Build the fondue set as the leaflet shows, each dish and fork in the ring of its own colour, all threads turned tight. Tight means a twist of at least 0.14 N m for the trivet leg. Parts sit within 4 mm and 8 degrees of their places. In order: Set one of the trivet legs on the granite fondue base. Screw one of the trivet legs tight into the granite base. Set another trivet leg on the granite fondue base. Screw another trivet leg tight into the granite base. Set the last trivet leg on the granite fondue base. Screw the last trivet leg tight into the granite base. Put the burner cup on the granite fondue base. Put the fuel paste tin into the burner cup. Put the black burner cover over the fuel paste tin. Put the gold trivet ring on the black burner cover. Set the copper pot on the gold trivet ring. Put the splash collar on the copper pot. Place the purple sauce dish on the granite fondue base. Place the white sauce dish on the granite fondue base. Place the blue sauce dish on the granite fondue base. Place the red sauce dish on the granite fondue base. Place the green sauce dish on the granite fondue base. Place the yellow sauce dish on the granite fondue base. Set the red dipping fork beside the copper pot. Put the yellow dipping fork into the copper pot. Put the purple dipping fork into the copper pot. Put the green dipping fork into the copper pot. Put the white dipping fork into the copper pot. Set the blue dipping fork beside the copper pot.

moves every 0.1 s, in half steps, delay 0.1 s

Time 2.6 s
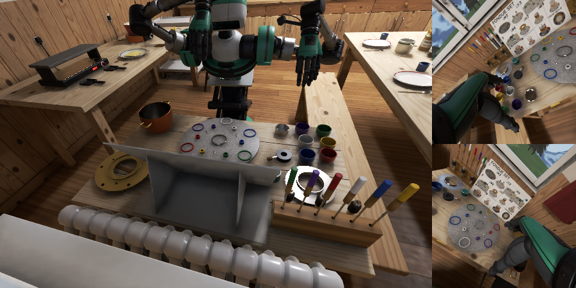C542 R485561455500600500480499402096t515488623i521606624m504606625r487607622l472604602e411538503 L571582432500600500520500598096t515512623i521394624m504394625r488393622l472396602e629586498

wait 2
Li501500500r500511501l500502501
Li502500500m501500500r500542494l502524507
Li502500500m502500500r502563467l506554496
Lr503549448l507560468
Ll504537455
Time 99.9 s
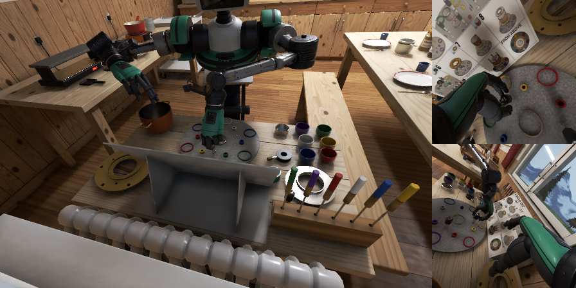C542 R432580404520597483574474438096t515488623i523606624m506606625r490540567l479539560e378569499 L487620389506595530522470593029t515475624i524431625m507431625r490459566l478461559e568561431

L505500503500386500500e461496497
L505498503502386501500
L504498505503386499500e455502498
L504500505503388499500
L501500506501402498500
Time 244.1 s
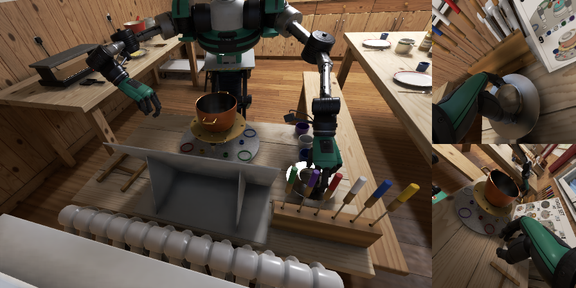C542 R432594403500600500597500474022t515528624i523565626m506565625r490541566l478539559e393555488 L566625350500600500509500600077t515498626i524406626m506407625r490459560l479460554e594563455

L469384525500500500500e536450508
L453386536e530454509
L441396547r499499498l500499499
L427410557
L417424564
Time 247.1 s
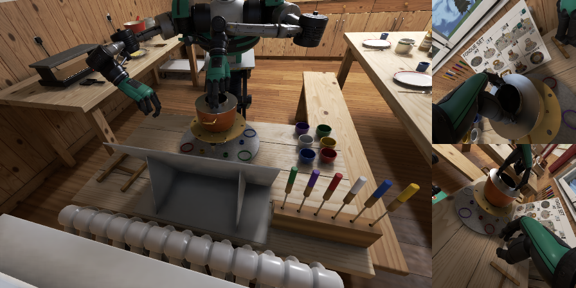C542 R432594404500600500597500474022t515528624i523565626m506565625r490541566l478539559e393555488 L492587408502600500508499600077t515499626i524406626m506407625r490457556l478458551e578548447

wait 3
Lt500482501i499510501m500510500
Lt500499500i500500501m500501500
Lt500501500i500499500m500499500
Lt500501500i500499500m500498500
Lt500501500i500498500m500498500
L500502500t500501500i500498500m500497500
Lt500506499i499495500m500490501r500501502l500501503
Lt500508498i500494499m500488500r500502506
Lt500507498i500495499m501488500r500501505l501502506
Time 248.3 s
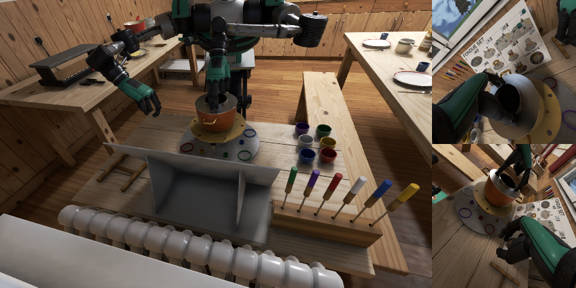C542 R432594404500600500597500474022t515528624i523565626m506565625r490541566l478539559e393555488 L492587408501600500508500600091t515505625i524399626m506400626r490458557l478459552e578548447

Ll501501503
L500492500t500501500r500500502l501502503
L500474500m500499500r500500502l501501503
L512458496499498497500m500502500r500500502
L535450495499494494500m500504500r500500502
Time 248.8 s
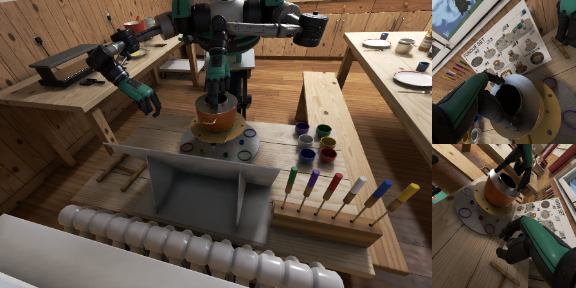C542 R432594403500600500597500474022t515528624i523565626m506565625r490541566l478539559e393555488 L492584408502600501508499600096t515510624i524396625m507391625r490459563l479461558e578547447

L567470490500486490500t500494501i500505501m500508500r500501502l500500501e535478509
L599504483500478486500t500489500i500511500m500512500r500501502e549490514
L617534481501472481500t500488500i500511500m500512500e558502518
L625544481501470477500t500494500m500507500e555508518
L623544487503468475500t500490500i500504500m500506500r500500499l500499499e545506519
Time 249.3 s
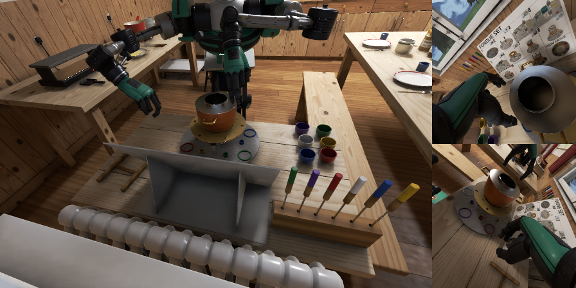C542 R432594404500600500597500474022t515528624i523565626m506565625r490541566l478539559e393555488 L515583404513599502491500600076t515498624i524408625m507406625r490460566l479461559e590545450

L623544494505464475500t500498500i500502500m500502500r500500501l500499500e541508518
L621544503506462473500t500495500i500503500m500503500r499500500e536508518
L623546512509460472500t500502500i500501500m500502500r500500501l500500501e534492518
L620546519511462474500e532466520
L620546527513462475500m500501500e528452519
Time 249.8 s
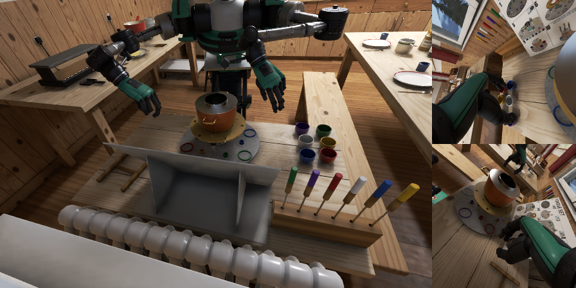C542 R432594403500600500597500474022t515528624i523565626m506565625r490541566l478539559e393555488 L547595405533593515459500591068t515493625i524411625m507410625r490460566l478461560e600543455

L613558529513464477500e517454514
L604574528514466480500e515484510
L583588523512470482500r500500499e504518501
L559598516512476486500e491540492
L532584507507484490500e482538488
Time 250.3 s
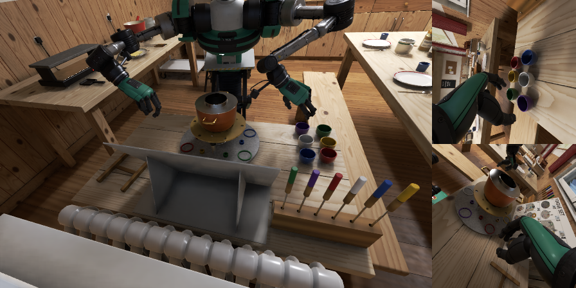C542 R432594404500600500597500474022t515528624i523565626m506565625r490541566l478539559e393555488 L572610412540585534436500577069t515495625i524411625m507411625r490460566l478461560e604540458

L514564505505490493500e480530486
L503538502
L500516500
L500502500500500500500
hold
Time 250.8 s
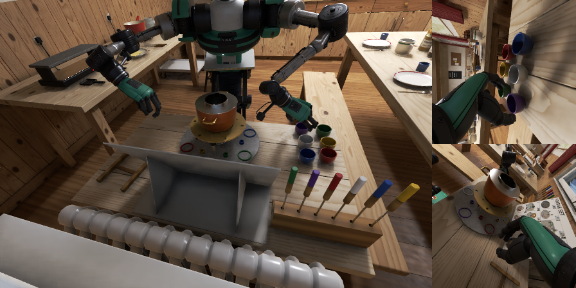C542 R432594403500600500597500474022t515528624i523565626m506565625r490541566l478539559e393555488 L576625413542581541429500571069t515495625i524411625m507411625r490460566l478461560e600547455

hold
hold
L505508506
L513518513
L520530521
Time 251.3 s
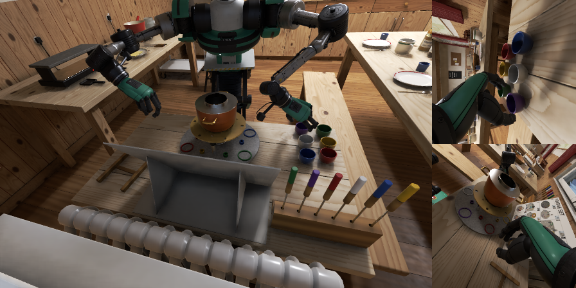C542 R432594403500600500597500474022t515528624i523565626m506565625r490541566l478539559e393555488 L578626414542581542429500571069t515495625i524411625m507411625r490460566l478461560e601547456

L521534522t500498500i500503500m500503500
L520532521t500493500i500504500m500504500l501500499
L514524515t500499500i500502500m500502500l501500500
L507514507t500496500i500505500m500505500
Lt500496500i500505500m500505500
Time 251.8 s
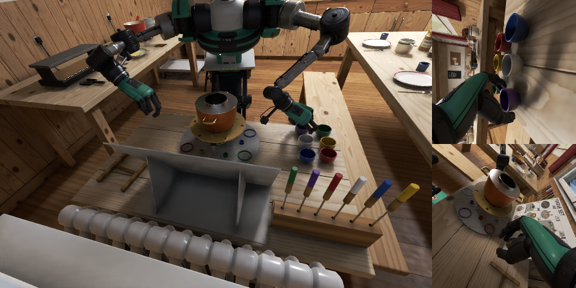C542 R432594404500600500597500474022t515528624i523565626m506565625r490541566l478539559e393555488 L582633418542581542429500571061t515491625i524415625m507415625r490460566l479461559e604550458

Lt500496500i500505500m500505500
Lt500496500i500505500m500505500
Lt500496500
Lt500494500
Lt501480497i499509499m499508498r500500498l500500498
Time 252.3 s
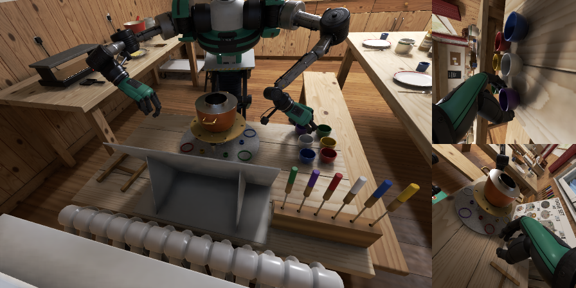C542 R432594403500600500597500474022t515528624i523565626m506565625r490541566l478539559e393555488 L582634418542581542429500571051t515487625i524421625m507421625r490460566l479461560e604550458

L500496500t503467492i498516497m499515496r500500497
L500482500t502470493r500500497l500500497
L500462500t502474494m500514497r500500497
L499438502500504500500t501480497i499512499m500510498r500500497l501499498e515468510
L493418503500508500500t501486498i500509499m501508499r500500497l501499498e516458511
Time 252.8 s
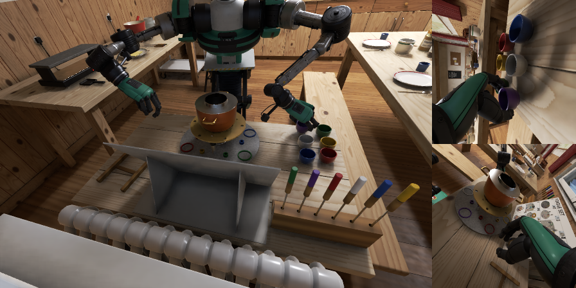C542 R432594403500600500597500474022t515528624i523565626m506565625r490541566l478539559e393555488 L582627418542581541430500571047t515484625i524422625m506422625r490460561l479460556e606547459

L482398505500512500500t501490498i500507499m501506499r500500497l500499498e517452514
L468386507500518500500t501492499i499506499m500504499l500500498e513452513
L449380511500524500500t500493499i499504499m500503499r500499498l500500498e497438505
Re499496502 L430390517501526498500t500494500i499503500m500502500l500499499e473422494
Re499498502 L410406521501528498500t500492499i499504500m500503499r500498500e447406485
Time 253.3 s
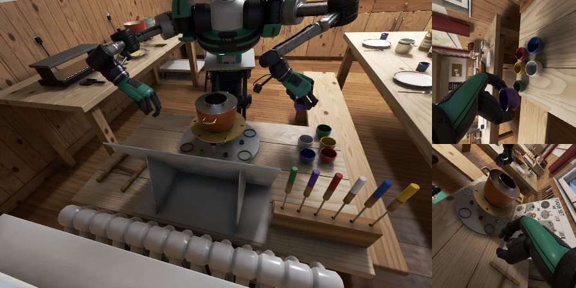C542 R432595404499600500597501474022t515528624i523565626m506565625r490541566l478539559e393555488 L572599421548581532443501582049t515486624i524422625m506422625r490459558l479459553e607532461

L398418522501532498500t501489499i499506500m500504499r499498499e430400486
L387438527503534499500t501488499m500505499l500500499e425426482
L380448529503534499500i500507499r500499498
L376460529502536501500
L375468531502536501500t501489499i499506499l500500499
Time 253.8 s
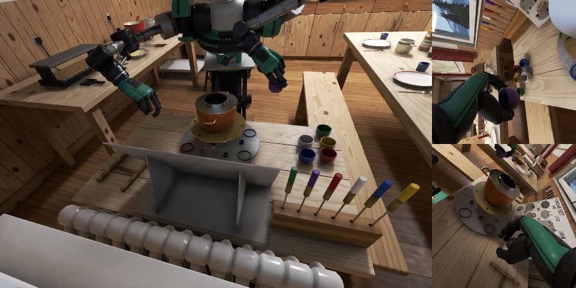C542 R432594404500600500597500474022t515528624i523565626m506565625r490541566l478539559e393555488 L543583427557581517471500596049t515486625i524422625m506423625r490457556l478459552e587515456

L372474531500538500500t501490499m500504499e410480482
L369482532500540500500t501491499e405484486
L369488532501540503500i500505499e405492490
L370494530501540503500e406496496
L370504530501540503500t500489499e403504499
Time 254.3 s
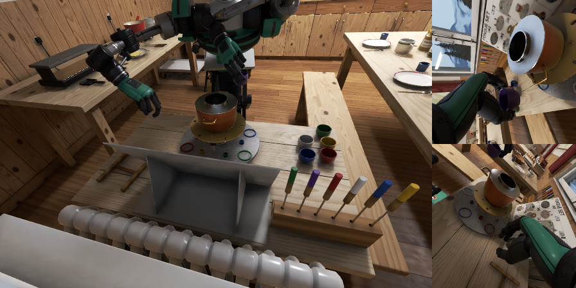C542 R432594403499600500597500474022t515528624i523565626m506565625r490541566l478539559e393555488 L510578434559580496506500600049t515486625i524422625m506423625r490457556l478459551e563512453

L372510531501540503500i499506500e406510503
L370516530501540503500t501488499e412534498
L373526529499538502500e417572487
L375540526499536502500t501489499e423602486
L384554520501536503500t501490499e431618491
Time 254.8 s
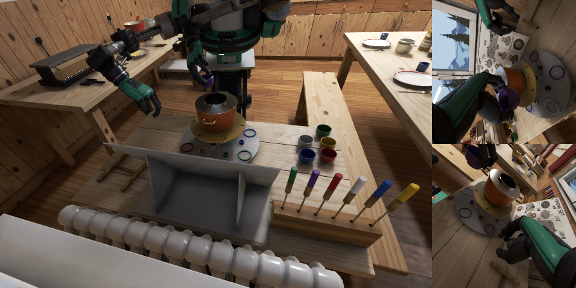C542 R432595404499600500597501474022t515528624i523565626m506565625r490541566l478539559e393555488 L477584441555580477539500592049t515486625i524422626m506422625r490457556l478459551e539525452

L404576509501534503500t501491499i499505499e448622498
L428600499501532503500t501492499m500503499e471632500
L460616484498530503500r500500501l501500501e504634498
L489622473498528503500t500490499m500504500e534632499
L514616469499524502500t500487498i499507499m500505499e555620501
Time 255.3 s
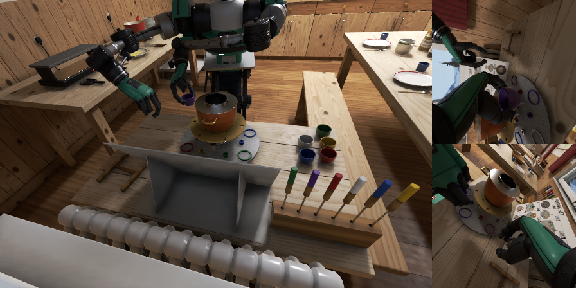C542 R432594404500600500597500474022t515528624i523565626m506565625r490541566l478539559e393555488 L460609439546581463563499578049t515486624i524422625m506422625r490457557l478459552e534557452

L528600470499518502500t500486498m500506499r499500499l500500499e562604506
L527576478499512502500t501487499e554580510
L520550485499508502500t501489499m500505499e539556510
L511524491i500506500m500504499e523534509
L505510496t501490499e512524508
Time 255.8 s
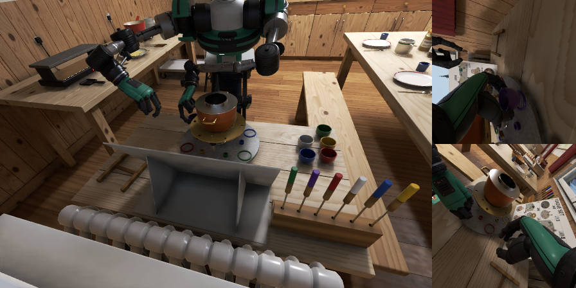C542 R432594404500600500597500474022t515528624i523565626m506565625r490541566l478539559e393555488 L465626434542581459570500571049t515486624i524422625m506423625r490457556l478459551e545575454

hold
Lt501491499i499505499
Lt501492499m500503499
Lr500500501l501500501
Lm500503500
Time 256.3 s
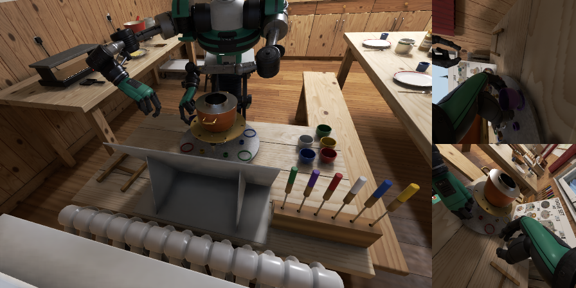C542 R432594403500600500597500474022t515528624i523565626m506565625r490541566l478539559e393555488 L465626434542581458570500571049t515486624i524422625m506423625r490457556l478459551e546577455

Lt501488499i499506500m500504500
Lt501486498i499507499m500505499
L504502498503500502500r500500499l500500499
L508504496507500505500t500489499i499507499
L512508493507500507500t500490499i499506499m500504499r500499499
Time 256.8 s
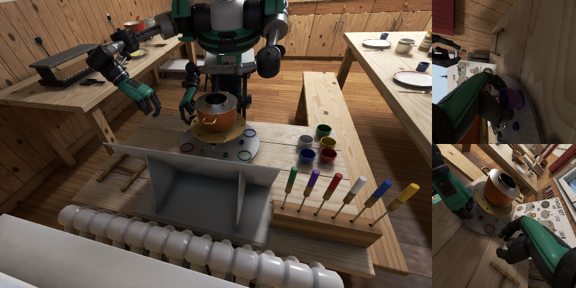C542 R432594404500600500597500474022t515528624i523565626m506565625r490541566l478539559e393555488 L466627433541582460570500571048t515486624i524422625m506423625r490458556l478459551e547577454

L513510495505500506500t500491499
L509512497505500503500
L503512499
L500510500t501490499
hold
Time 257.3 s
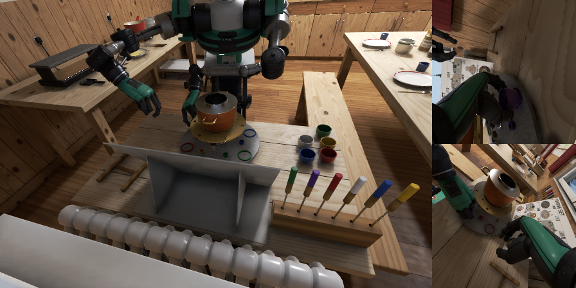C542 R432594404500600500597500474022t515528624i523565626m506565625r490541566l478539559e393555488 L468630432538585463570499571049t514486624i524422625m506423625r490457556l478459551e550578454

Lt504489499
Lm500505499
Lt504488499
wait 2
L499494502
L500486500
L500480500
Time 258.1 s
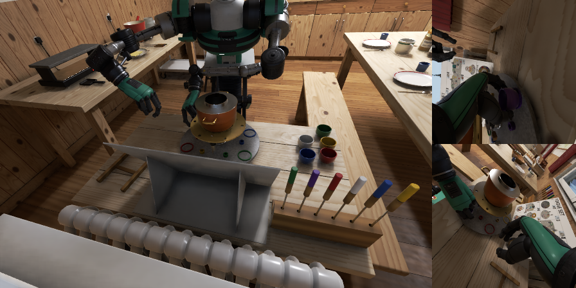C542 R432594404500600500597500474022t515528624i523565626m506565625r490541566l478539559e393555488 L467629432538585463570499571049t515486624i524422625m506423625r490457556l478459551e550578454

L502480501
hold
L500494500
hold
hold
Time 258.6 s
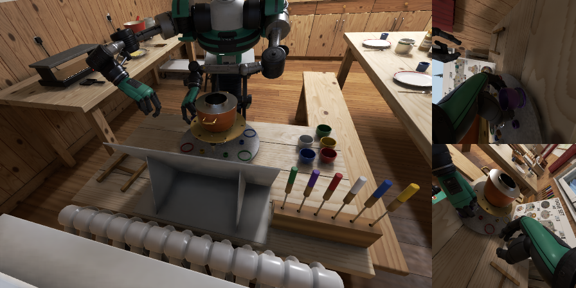C542 R432594404500600500597500474022t515528624i523565626m506565625r490541566l478539559e393555488 L468626432538585463570499571049t516486624i524422625m506423625r490457556l478459551e550577454

hold
L500510500497500498500
L499520497496500495500
L498522499
L498518499499500497500t500489499
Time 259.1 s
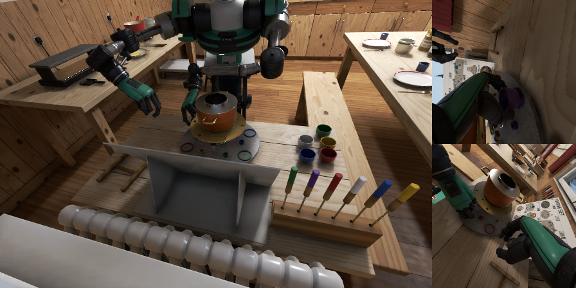C542 R432594404500600500597500474022t515528624i523565626m506565625r490541566l478539559e393555488 L467629432540583462570499571049t516486624i524422625m506423625r490457556l478459551e549578455

L500512500
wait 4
Lt500494500i500503500m500502500
Lt501500500i500500501m500501500
Lt500501500i500499500m500499500
Lt500501500i500498500m500498500
Lt500502500m500497500
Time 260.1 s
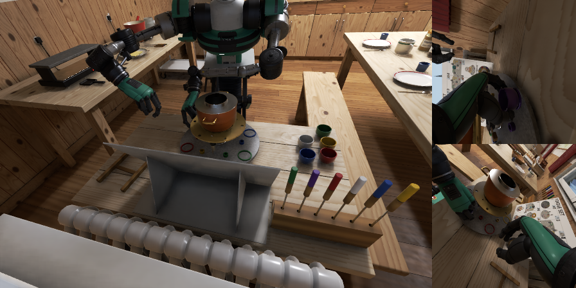C542 R432594403500600500597500474022t515528624i523565626m506565625r490541566l478539559e393555488 L467631432541583462570498571053t515488625i524420625m506421625r490457556l478459551e549579455

Lt500503500i500497500m500497500
Lt500506500i500494500m500493500r500502503l500500502
Lt500504500i500494500r500501503l500501503
Lr500502506l501502506
Lm500498500r500500504
L497492505r500500502l500500503
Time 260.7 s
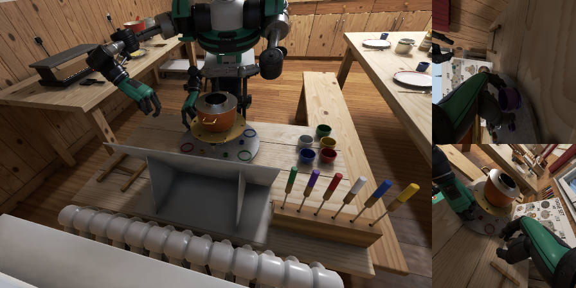C542 R432594404500600500597500474022t515528624i523565626m506565625r490541566l478539559e393555488 L467631432541583462570498571065t515493625i524413625m506414625r490459562l479461557e549579455

L489476512r500500502l500500502
L479454520500504500500t500502500i500498500m500498500r500500502e485504504
L473434525499508502500r500500502e482498505
L469414532499512502500r500500502l501500501e478482497
L464392538500518500500e474464489
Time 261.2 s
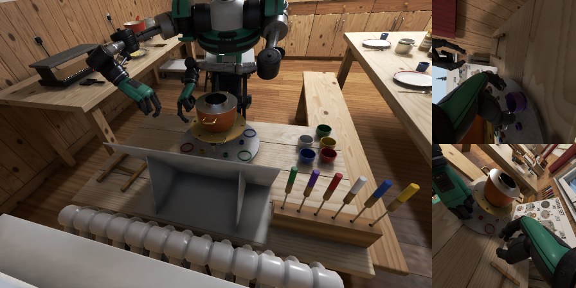C542 R432594403500600500597500474022t515528624i523565626m506565625r490541566l478539559e393555488 L463620436539583460573499569068t515495625i524412625m506412625r490459564l478461559e546579455

L471380538502526501500r500501501e484440477
L491372530503530502500r500501501e507400461
L530382513503532502500e551394457
L572402494504532501500e601428465
L606424476504534501500e643474482
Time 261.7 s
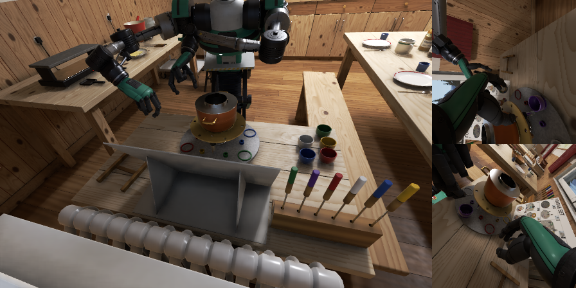C542 R432594404500600500597500474022t515528624i523565626m506565625r490541566l478539559e393555488 L462590443527584453588499548069t515495625i524412625m506411625r490460566l479461559e547560448

L624444464504538501500e667502503
L631460457504540501500
L632472452504540501500
L634480454504540501500
L635486452506542499500
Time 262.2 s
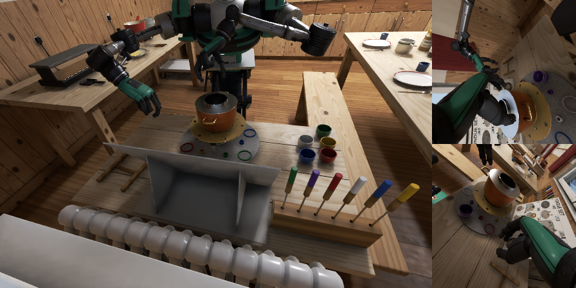C542 R432594403500600500597500474022t515528624i523565626m506565625r490541566l478539559e393555488 L496578432507586449599499512069t515495625i524412625m506411625r490460566l479461559e598558455

L636494450506544499500
L636502450507544500500
L634508449507542500500
L634514449506542499500
L634524449506542499500
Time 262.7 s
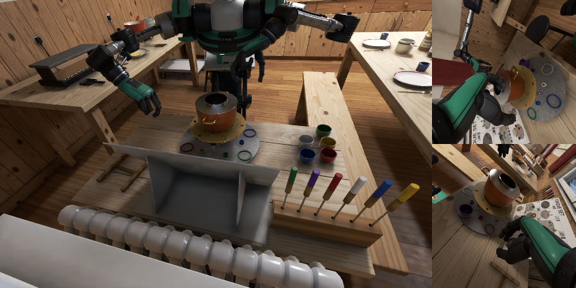C542 R432594404500600500597500474022t515528624i523565626m506565625r490541566l478539559e393555488 L529578420488588454596499472069t515495625i524412625m506411625r490460566l479461559e623556478

L634532449506540499500
L632538450505540496500e508500513
L628544452505538496500
L624556454505536496500
L617570457505536496500
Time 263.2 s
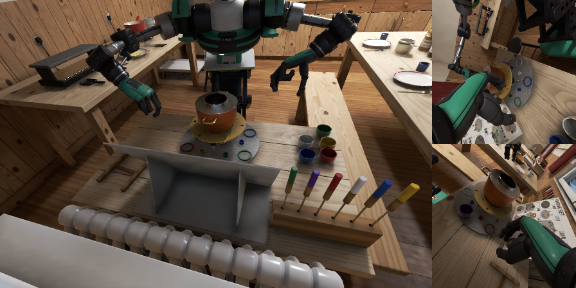C542 R432594404499600500597500474022t515528624i523565626m506565625r490541566l478539559e393555488 L561587408474590464580500440069t515495625i524412625m506411625r490460566l479461559e625557481

L605588463505534496500e474518467
L589604469503530495500e470518462
L569610477502526494500e467524463
L546614486502522494500e465532466
L527598492502516497500e468528473
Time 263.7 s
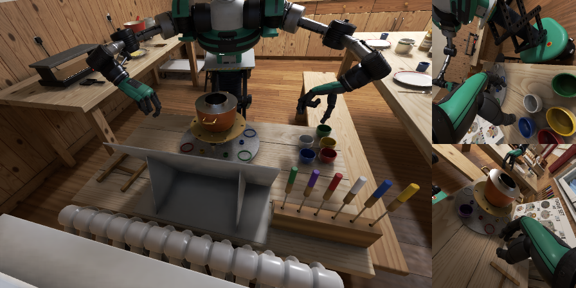C542 R432594404499600500597500474022t515528624i523565626m506565625r490541566l478539559e393555488 L581612401467591474562500421069t515495625i524412625m506411625r490460566l479461559e617563473

L514574497502510497500
L507544500
L502520501499502497500
L502506501
hold
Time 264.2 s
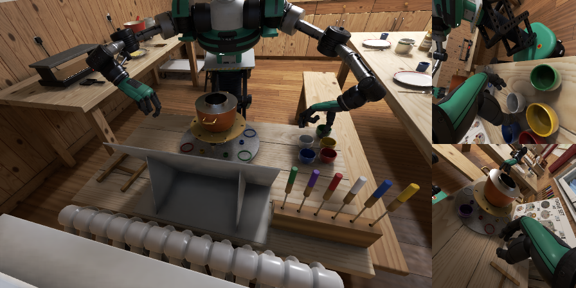C542 R432594404500600500597500474022t515528624i523565626m506565625r490541566l478539559e393555488 L582623400467591476557500418069t515495625i524412625m506411625r490460566l479461559e613566470

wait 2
L497510498
L491524496
L486536493
L482538490t500498500i500502500m500502500
L487534491t500494500i500504500m500503500
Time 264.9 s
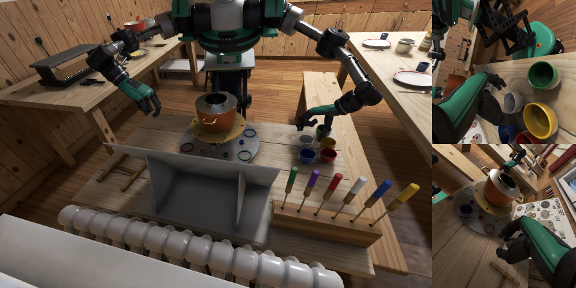C542 R432594404499600500597500474022t515528624i523565626m506565625r490541566l478539559e393555488 L580628399467591476558500418069t515495625i524412625m506411625r490460566l479461559e610569468

L490528493t500499500i500502500m500502500
L495516497t500496500i500505500m500505500
Lt500496500i500505500m500505500
L502498501500500500500t500496500i500505500m500505500
Lt500496500i500505500m500505500
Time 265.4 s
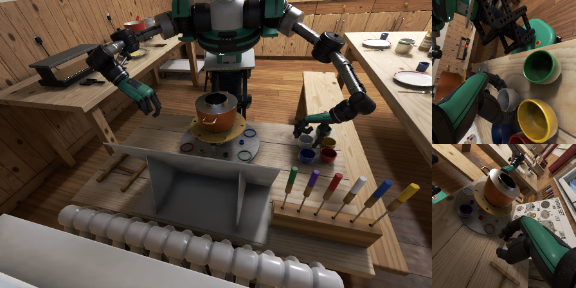C542 R432594403499600500597500474022t515528624i523565626m506565625r490541566l478539559e393555488 L579633398467591476558500418056t515489625i524418625m506418625r490460566l479461559e608570466

Lt500496500
Lt500496500
Lt501488499i500506500m500506499r500500499l500500499
Lt502474495i499513498m500512497r500500497l500500497
Lt502467492i498517497m500516496
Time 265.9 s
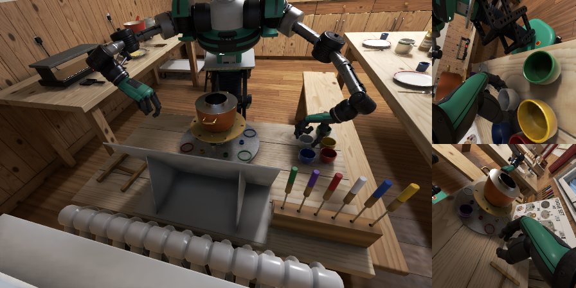C542 R432594403500600500597500474022t515528624i523565626m506565625r490541566l478539559e393555488 L579633398467591477557500418048t515485624i524422626m506422625r490460565l479461558e608570466

L500498500t502473494i499514497m500513496r500500497l501500497
L500484500t501478496i499513498m500512497r500500497
L497468501t501484497i499510498m500509498l501499498
L489456509t500488498i499507499m500507499r500500497l500500498
L476456525t500491499i499506499m500505499l500500498
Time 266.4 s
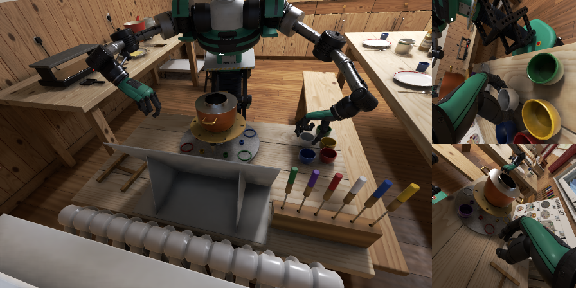C542 R432594403500600500597500474022t515528624i523565626m506565625r490541566l478539559e393555488 L578628398467591477557500418048t515486624i524423625m506423625r490460560l479460554e610569468

L453470548t500492500i499504500m500503500r500499497l500500498e544488538
L431486569t501493500l500499499e546490546
L416494583
L410492586501500503500t501491499m500504499r499498500l500499500
L405494585
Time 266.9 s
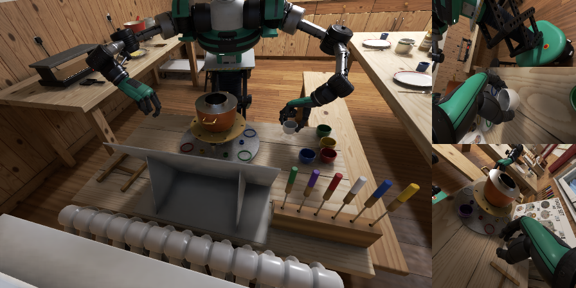C542 R432594404500600500597500474022t515528624i523565626m506565625r490541566l478539559e393555488 L561624415468592476558499418049t515487625i524423626m506422626r490459558l479459552e620567479

L402494579r500499499
L398496571t500491499
L394496566e493508493
L389494560
L386494553
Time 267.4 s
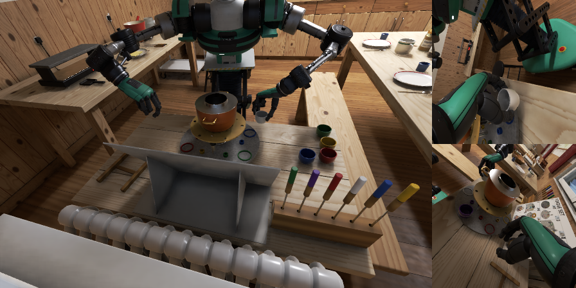C542 R432594404499600500597500474022t515528624i523565626m506565625r490541566l478539559e393555488 L534623433468592476558499418049t515486625i524422626m506422625r490458557l478459552e620569479

L383494546
L387498541
L395502532e448526459
L410508525e450522463
L438514513499500502500e461518476
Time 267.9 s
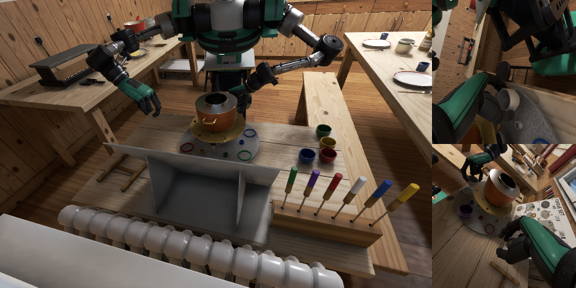C542 R432594403499600500597500474022t515528624i523565626m506565625r490541566l478539559e393555488 L506624443468592477558499418049t515486625i524422626m506422625r490458557l478459552e607576469

L463518504
L486512500
L496506499
hold
hold
